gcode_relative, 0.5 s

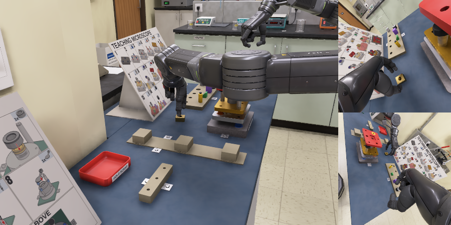R 415 -302 202, 0 0 -100, 71 71 0, 16, tips 17 25 106, 17 69 108, 6 43 74, -10 40 66, -22 39 59. L 601 20 45, 0 0 -100, -24 97 0, 45, tips 15 -17 124, 23 -77 125, 6 -77 125, -10 -40 66, -22 -39 59. Base. Camera 265 906 439, 36 -85 -40, -92 -38 -2

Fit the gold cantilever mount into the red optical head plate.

T1 G91 G1 X0.0 Y0.0 Z0.0 A0.0 B0.0 C0.0 S16.1
T2 G91 G1 X0.3 Y-0.6 Z-19.8 A0.0 B0.0 C0.0 S45.0
